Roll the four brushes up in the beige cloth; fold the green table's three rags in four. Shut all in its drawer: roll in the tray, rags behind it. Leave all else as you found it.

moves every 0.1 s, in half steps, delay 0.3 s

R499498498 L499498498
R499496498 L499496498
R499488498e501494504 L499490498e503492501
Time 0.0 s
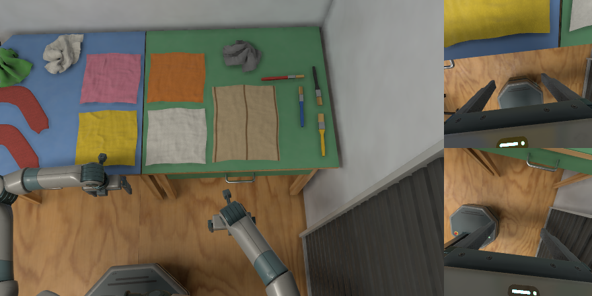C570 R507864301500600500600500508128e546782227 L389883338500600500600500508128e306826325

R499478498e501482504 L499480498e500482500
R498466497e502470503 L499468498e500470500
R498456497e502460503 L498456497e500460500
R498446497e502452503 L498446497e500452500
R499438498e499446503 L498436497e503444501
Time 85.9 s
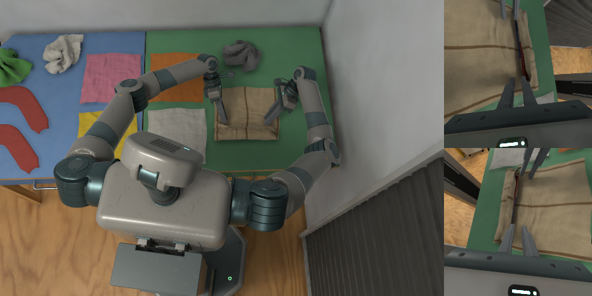C570 R545876416454582466499538593021e582809355 L501877416526579445501443418019e421795402

R505452491522500500500 L489450489522500500500
R508442482529500501500 L485436478530500501500
R508448482528500499500 L486442476528500499500
R503466486
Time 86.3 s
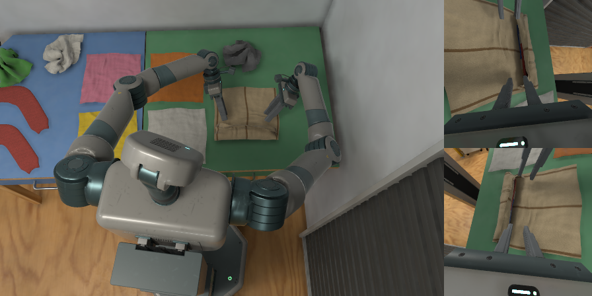C570 R546872418454584470498533595031e585808353 L501872418526582449501447415030e416792404

R500484494 L494484491
hold
R498498501501500502500
L497498499500500500500
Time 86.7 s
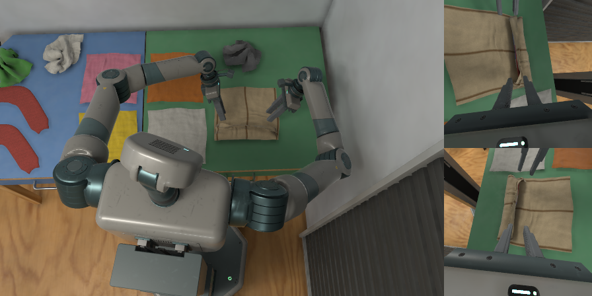C570 R547865416454587481499521598031e592809344 L499865415526588460501458409030e406789407

hold
hold
hold
hold
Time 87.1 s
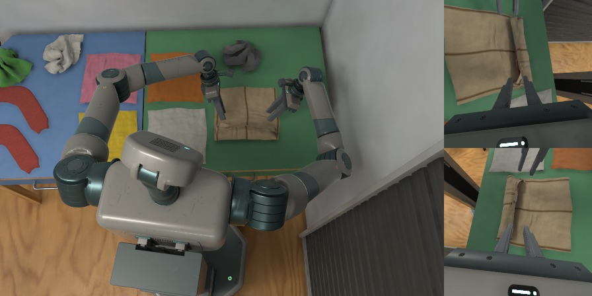C570 R547865416453586481498520598031e592809344 L499865415526588460501458409030e405789407

B499502495
B496508481
B492517463
B489524447
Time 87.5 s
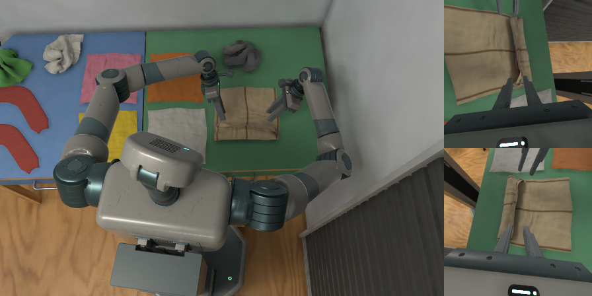C570 R547865416453586481499520598031e592809344 L500865415526588460501458409030e406789407

B487529438
B486530434
B487528437
B490524447
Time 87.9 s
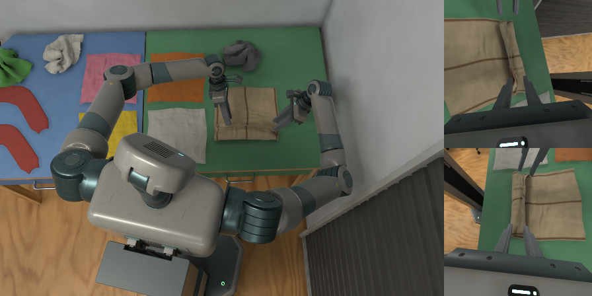C570 R555865400451586488512520597031e589809322 L508865406520588457488458410030e413789411

B493517462
B496509480
hold
hold
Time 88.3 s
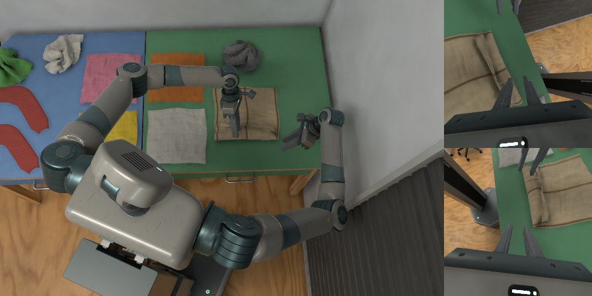C570 R560865381450586496527520594031e582809300 L515865394513588454474458413030e423789414

hold
hold
hold
hold
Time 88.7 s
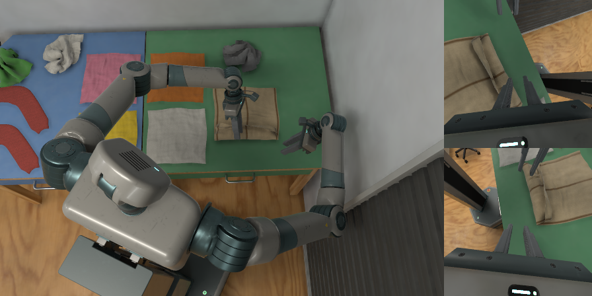C570 R561865380450586496528520594031e582809298 L516865394513588454474458413030e424789414

hold
hold
hold
hold
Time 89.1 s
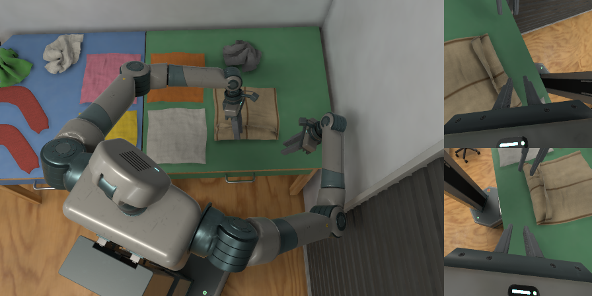C570 R561865380450586496528520594031e582809298 L515865394513588454473458413030e423789414

hold
R484490503510492494504 L496500508512492495506
R472482507522486489508 L497502515521484490512
R464476510530480486500 L497502521528478487500
R461476509532480486504 L497502521530476486505
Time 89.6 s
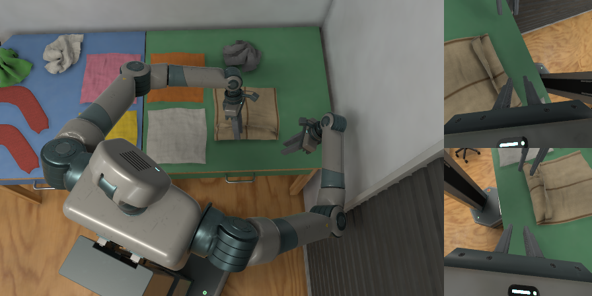C570 R561865380450586496528520594033e582809298 L515865394513588454474458413032e423789414

R464476510531480487500 L498504520528476487500
R465480508531480487505 L501506520525478487506
R470482507529482488500 L503508519524480488500
R470484507528484490504 L501510517524482488506
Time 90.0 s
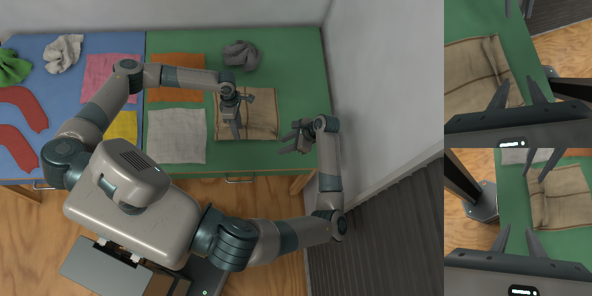C570 R555862382457590506519503598043e582810292 L515866397523593470482474405047e414788417

R471486506526486491500 L502512514522482489500
R473486505525486492504 L502512512519484492506
R474490503522488492500 L503512510515486493500
R477490501522490492505 L505512509512490493505
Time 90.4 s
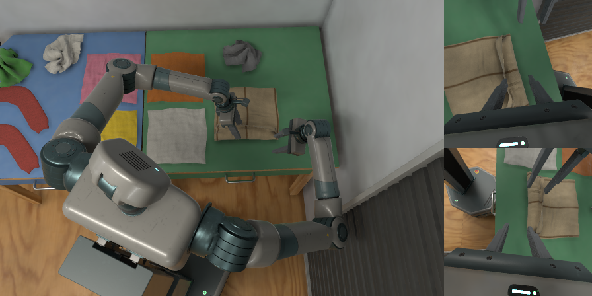C570 R550859383462591518507483598052e583811287 L516868401533594489494490401059e410790417

R479494500520494493500 L505514506509492495500
R479494500520496496500 L504516505
R482496500516498497500 L504518502504498499500e509506495
R485498497514498498500 L506518501
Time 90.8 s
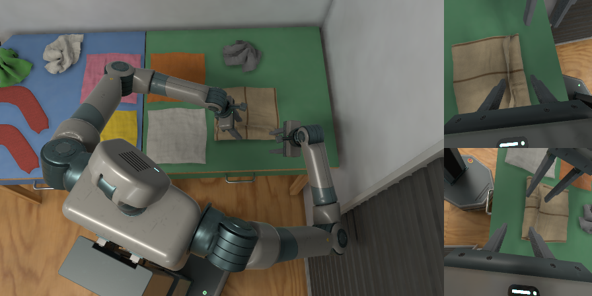C570 R547858384465590526501472596061e582812282 L517870403537593498500498400070e409793415

R486500496514498498500 L507520499
R486502496514498498500 L508522501
R488502495513500500500 L508526501
R489504493513500500500 L508528501
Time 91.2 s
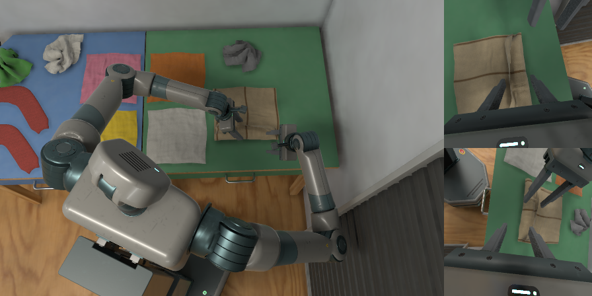C570 R544857384466588534499463593061e582813278 L518873403537593500501500400070e410794415

R491506492511500501500 L510528499
R492508491510500502500 L510528497
L506520498
L502510499
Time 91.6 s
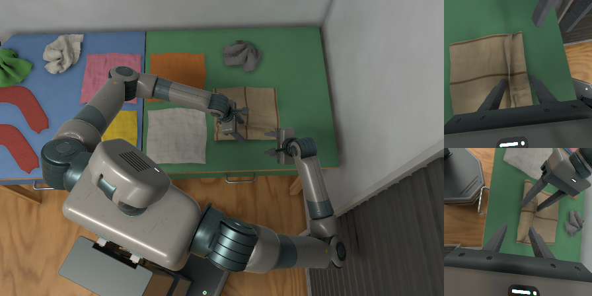C570 R543858383466585541498456590061e581814272 L520878403537593500501500400070e412796413

R496498498
hold
hold
hold
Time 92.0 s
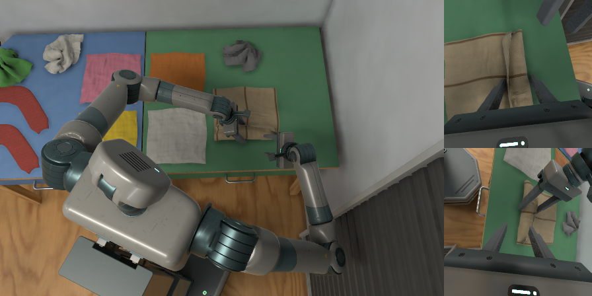C570 R542859382465583543499453588061e580815270 L521881403537593500501500400070e414798412

L499498498500500500495
hold
L499498498500500500495
hold
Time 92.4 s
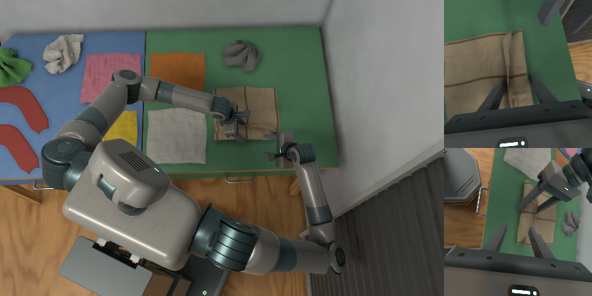C570 R542859382465583543499453588061e580815270 L521881403537593500501500400068e414798412

L497498500500500500495
hold
L497498500499500498495
hold
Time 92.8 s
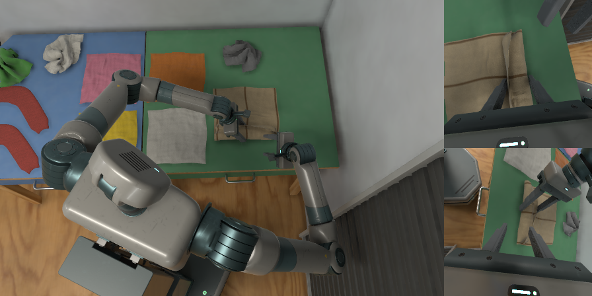C570 R542859382465583543499453588061e580815270 L521881403537593500501500400055e414798411

L497498500500500500495
hold
L499498498502500499495
hold
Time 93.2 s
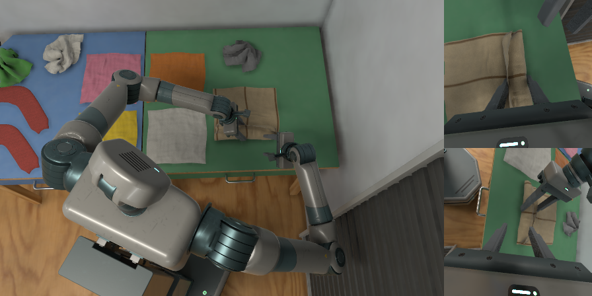C570 R542859382465583543499453588061e580815270 L521881403538593500501499400045e413798411

L496498498500500500495
hold
hold
hold
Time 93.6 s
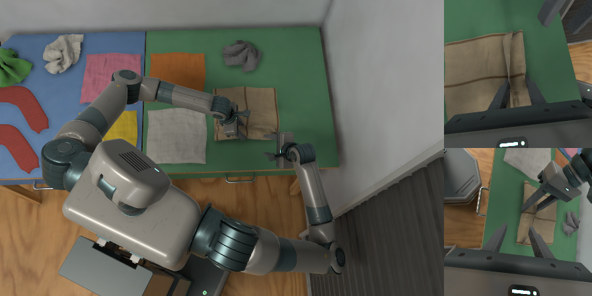C570 R542859382465583543499453588061e580815270 L521881403538593500501500400042e413798411

hold
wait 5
L498498494490500501500
L498496488479500500500
L497492487473500499500
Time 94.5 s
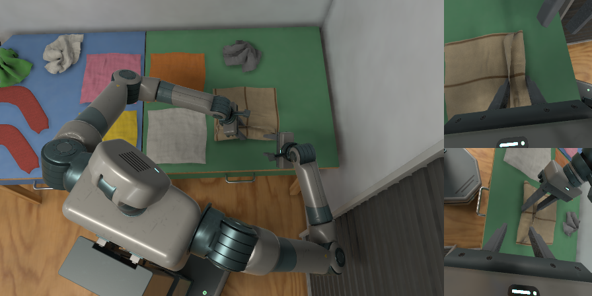C570 R542859382465583543499453588061e580815270 L521881403537593500501500400042e414798412

L497492487470498499500
L497490487469498500500
L500488484467500499500
L499486483467500499500
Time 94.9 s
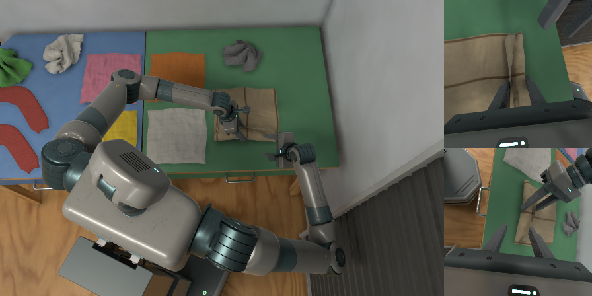C570 R542859382465583543499453588061e580815270 L521880401537592489501487401042e413797412

L499488483469500497500
L499490483470500499500
L499490483470500499500
L499490483469500500500
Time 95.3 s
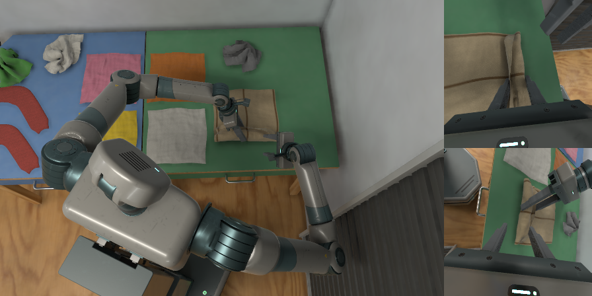C570 R542859382465583543499453588061e580815270 L521878398538587470501467406042e413798411

L497488484467500499500
L497490484467500499500
L497490484470500499500
L497492484470500499500
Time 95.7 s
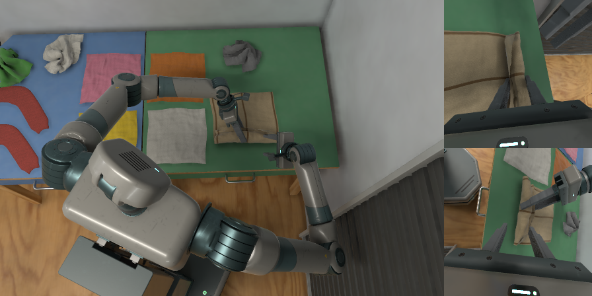C570 R542859382465583543499453588061e580815270 L521877396538582457501453412042e415801409

L499492483470500499500
L499492483469500500500
L497492481469500500500
L497490484469500500500
